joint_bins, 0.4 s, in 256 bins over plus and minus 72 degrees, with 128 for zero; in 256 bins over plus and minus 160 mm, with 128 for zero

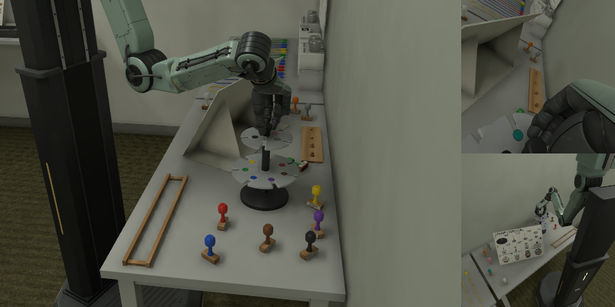R joints 3 15 99 40 -111 -78, 524 99 228, 0 0 -100, -3 100 0, 26, tips 20 34 149, 31 78 150, 9 79 150, -13 49 80. Torso joints 825. Base. Camera 1007 -879 728, -46 75 -47, 86 52 0

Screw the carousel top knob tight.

129 122 136 125 137 144 22 129 134 127 127 127 127 128 126 127 128 128 125 128 128 128 128
